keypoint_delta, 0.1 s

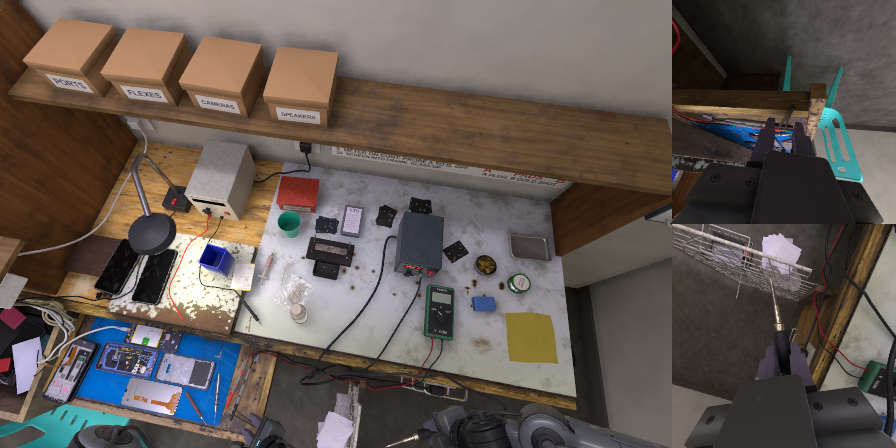R 212 823 -127, -20 98 -7, -30 0 95, 20. L -224 994 -138, -57 77 28, -44 1 -90, 26. Base. Head -6 66. Camera 1749, 0 91 41, 100 0 0

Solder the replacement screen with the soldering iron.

R500500500494500519506500481 L495506503500500500500500500 B500500500 E501500
